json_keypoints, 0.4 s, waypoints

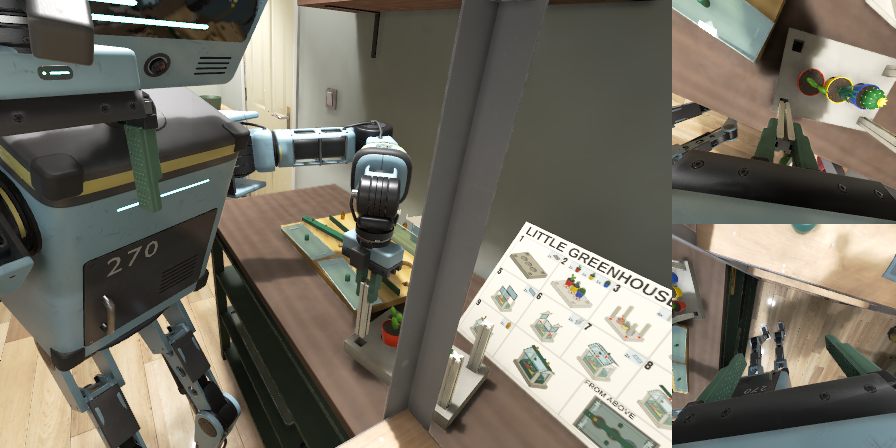R 367 -228 466, 0 0 -100, 0 -100 0, 110. L 438 208 159, 1 1 -100, 97 -24 0, 19. Base. Camera 657 -350 600, -43 79 -44, 86 50 7
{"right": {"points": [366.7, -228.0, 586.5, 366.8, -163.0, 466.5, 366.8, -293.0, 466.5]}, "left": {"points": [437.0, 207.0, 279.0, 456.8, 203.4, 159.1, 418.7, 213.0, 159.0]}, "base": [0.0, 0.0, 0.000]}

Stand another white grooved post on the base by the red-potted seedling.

{"right": {"points": [366.7, -228.0, 586.6, 366.7, -163.0, 466.6, 366.7, -293.0, 466.6]}, "left": {"points": [437.1, 206.5, 244.2, 453.9, 203.6, 124.3, 422.6, 211.9, 124.1]}, "base": [-0.3, 0.2, 0.000]}
